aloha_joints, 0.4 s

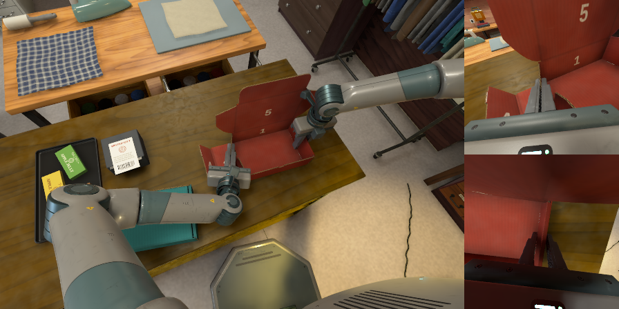R joints 75 32 -111 101 -110 64 -108, 544 -158 21, 0 0 -100, 7 -100 0, 23. L joints 52 35 -116 112 -33 -73 111, 569 99 38, 88 -25 -40, -27 -96 1, 2. Torso joints 870. Base. Camera 214 212 781, 40 -14 -91, -21 -98 5
[0.911, 0.604, -2.017, 1.951, -0.584, -1.272, 1.932, 0.02, 1.312, 0.556, -1.944, 1.754, -1.920, 1.123, -1.893, 0.18, 0.870, 0.000, 0.000, 0.000]

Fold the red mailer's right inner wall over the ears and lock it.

[0.911, 0.603, -2.018, 1.950, -0.584, -1.274, 1.929, 0.00, 1.316, 0.559, -1.942, 1.761, -1.917, 1.129, -1.890, 0.17, 0.871, 0.000, 0.000, -0.001]
